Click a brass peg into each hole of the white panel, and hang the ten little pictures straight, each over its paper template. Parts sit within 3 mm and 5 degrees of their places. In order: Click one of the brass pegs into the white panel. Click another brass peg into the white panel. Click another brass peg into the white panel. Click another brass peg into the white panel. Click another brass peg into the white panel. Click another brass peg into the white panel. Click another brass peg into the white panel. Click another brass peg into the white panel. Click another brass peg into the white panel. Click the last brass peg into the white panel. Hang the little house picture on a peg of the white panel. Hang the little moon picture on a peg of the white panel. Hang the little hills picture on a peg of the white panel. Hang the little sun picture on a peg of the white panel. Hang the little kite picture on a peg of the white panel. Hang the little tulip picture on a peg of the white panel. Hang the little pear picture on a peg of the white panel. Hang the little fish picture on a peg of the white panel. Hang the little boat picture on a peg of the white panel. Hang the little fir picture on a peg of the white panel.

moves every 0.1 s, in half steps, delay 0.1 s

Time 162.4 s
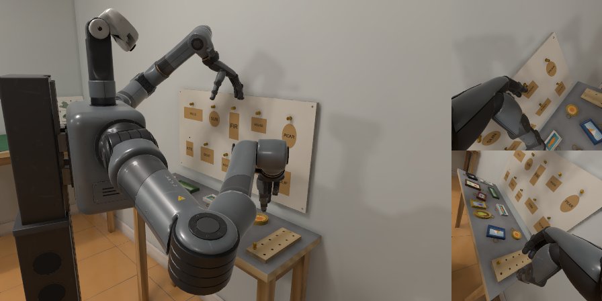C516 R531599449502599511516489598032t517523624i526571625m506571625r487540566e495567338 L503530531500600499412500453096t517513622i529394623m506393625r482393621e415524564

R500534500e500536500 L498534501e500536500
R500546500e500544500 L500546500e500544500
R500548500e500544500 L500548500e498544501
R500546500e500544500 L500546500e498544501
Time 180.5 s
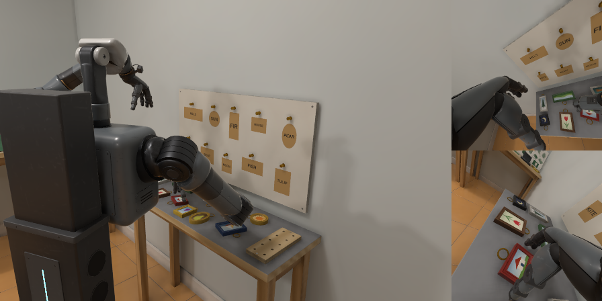C516 R451645563500600500458500591092t517492623i528597626m506602625r487540567e512614469 L412545568500600500468500405096t517513622i529394623m506393625r482393621e326539531

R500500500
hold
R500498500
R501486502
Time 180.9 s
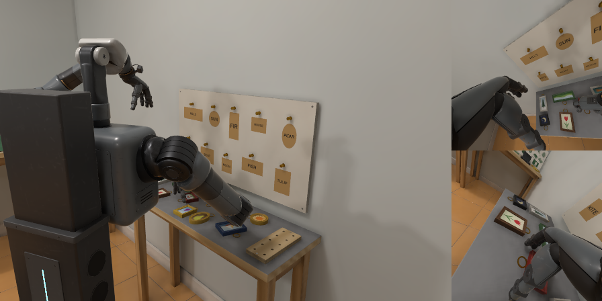C516 R451645563499600500458500591092t517492623i528597626m506602625r487540567e512615468 L412545568500600500468500405096t517513622i529394623m506393625r482393621e326539531

R506470505
R519458516
R530458528500502500500
R534492532
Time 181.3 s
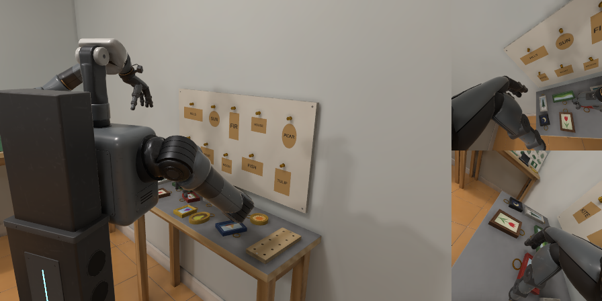C516 R454639566499600500458500591092t517492623i528597626m506602625r487540567e513613470 L412545568501600500468500405096t517513622i529394623m506393625r482393621e326539531

R530528528
R519542516
R506536505
R500520500
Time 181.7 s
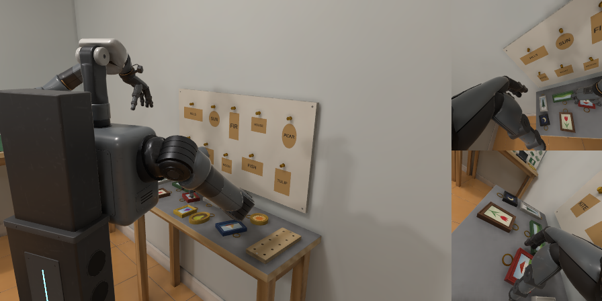C516 R459644571499600500459500591092t517492623i528597626m506602625r487540567e513611472 L412545568500600500468500405096t517513622i529394623m506393625r482393621e326539531

hold
R500500500
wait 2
R504500502
R506500505502498499500
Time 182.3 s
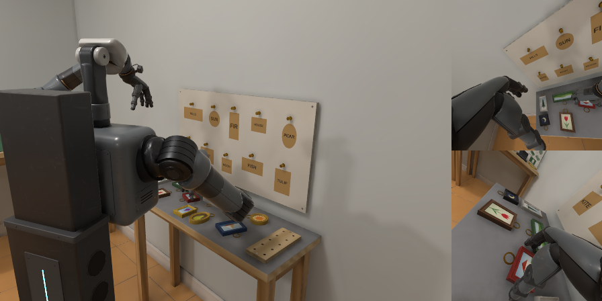C516 R459646571499600500459500591092t517492623i528597626m506602625r487540567e512612471 L412545568500600500468500405096t517513622i529394623m506393625r482393621e326539531

R510500507502496499500
R510502507500496500500
R510502507500496500500
R508502507500496500500
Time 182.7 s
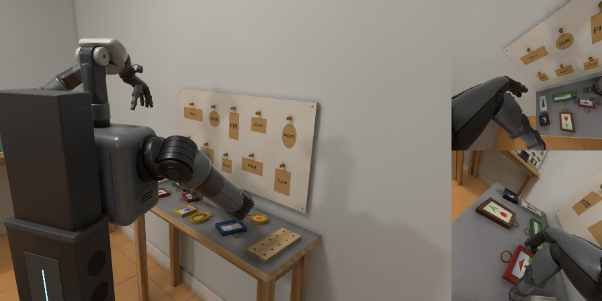C516 R461646572500600501457499590092t517492623i528597626m506602625r487540567e513611472 L412545568500600500468500405096t517513622i529394623m506393625r482393621e326539531

R505504504
R503508500
R502512499
R500500500
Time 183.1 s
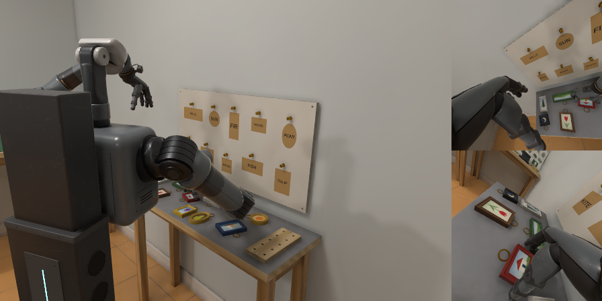C516 R462646573500600501455499589092t517492623i528597626m506602624r487540567e513611472 L412545568501600500468500405096t517513622i529394623m506393625r482393621e326539531

hold
hold
hold
hold
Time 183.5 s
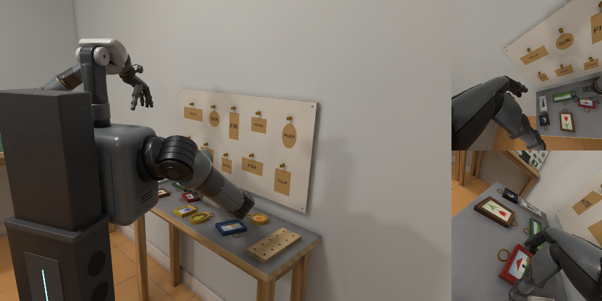C516 R462646573500600501455499589092t517492623i528597626m506602625r487540567e513611472 L412545568500600500468500405096t517513622i529394623m506393625r482393621e326539531

hold
R502494499
R502490499
R502492499499498498500
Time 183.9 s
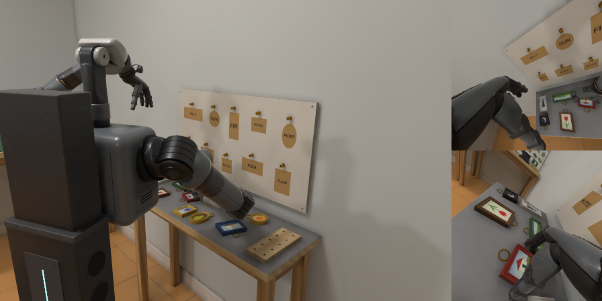C516 R462646573500600501455499589092t517492623i528597626m506602625r487540567e513611472 L412545568500600500468500405096t517513622i529394623m506393625r482393621e326539531

R500498500499496498500
hold
hold
R500500500
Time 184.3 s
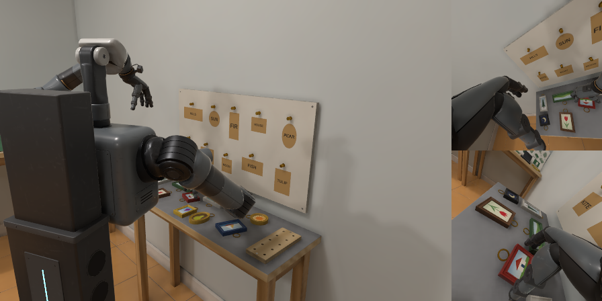C516 R462645573501600500454500589092t517492623i528597626m506602625r487540567e514610473 L412545568500600500468500405096t517513622i529394623m506393625r482393621e326539531

hold
Rt500501501i500503499m500498500
R502504499t500505501
R500510497500500503500t500502501
R500512497t500503501m500498500
R500512500t500509502i500499500m500494500r500500497
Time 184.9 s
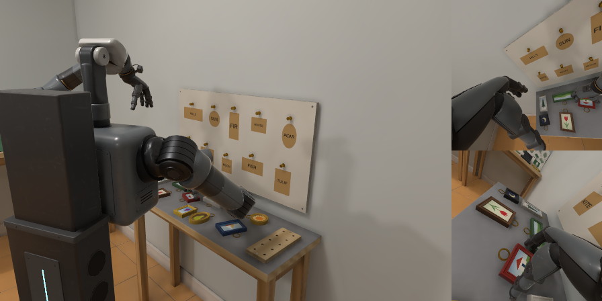C516 R462646573500600500454500589088t517494624i528597626m506601625r487540567e514610472 L412545568500600500468500405096t517513622i529394623m506393625r482393621e326539531

R500516500t500517503i500495501m500491501
R500498497t500516502i500495501m500491501r500500497
R502498496t500509501i500499499r500500497
Rt501500500i500503499m500499500r500500497
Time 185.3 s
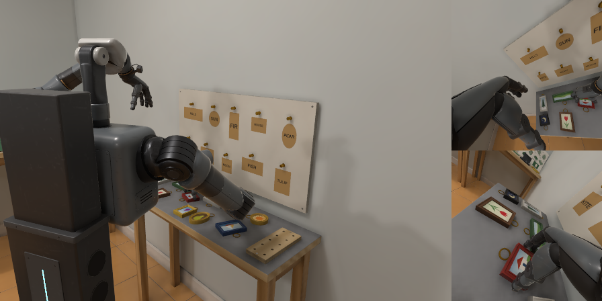C516 R462646573499600501454499589070t516506626i528591627m506594625r487540564e514611472 L412545568501600500468500405096t517513622i529394623m506393625r482393621e326539531

Rt500498499i501504498r500500497
Rt500499500i501503499r500500497
Rt500501500m500499500r500501498
R500500500t500482497i501513496m500507500r500500506
